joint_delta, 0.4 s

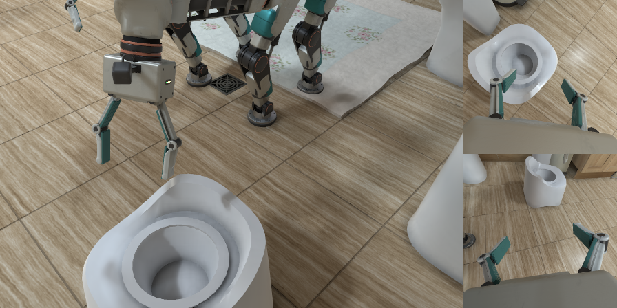R joints 36 19 -28 112 60 -62 129, 510 -32 374, 29 70 -65, 95 -13 28, 144. L joints 59 13 -6 89 28 -93 -118, 726 393 349, 36 20 -91, 47 -88 0, 110. Torso joints 13. Camera 948 858 823, -51 -53 -68, -72 69 1

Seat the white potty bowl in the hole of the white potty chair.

done
